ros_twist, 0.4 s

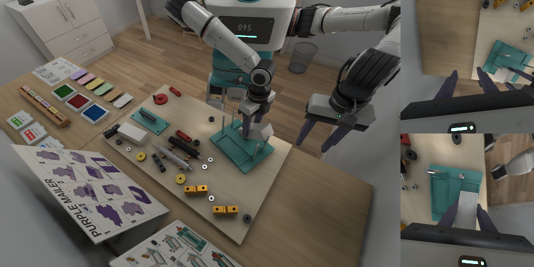R 422 84 87, 3 3 -100, -77 64 0, 53. L 533 253 198, 0 0 -100, -16 -99 0, 60. Base. Camera 895 16 681, -56 -17 -81, -22 97 -5

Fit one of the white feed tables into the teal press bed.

right_twist: {linear: {x: -0.026, y: -0.036, z: -0.006}, angular: {x: -0.38, y: 0.30, z: 0.03}}
right_gripper: {position: 0.043}
left_twist: {linear: {x: 0.000, y: 0.000, z: 0.000}, angular: {x: 0.00, y: 0.00, z: 0.00}}
left_gripper: {position: 0.060}
cmd_vel: {linear: {x: 0.000, y: 0.000}, angular: {z: 0.000}}
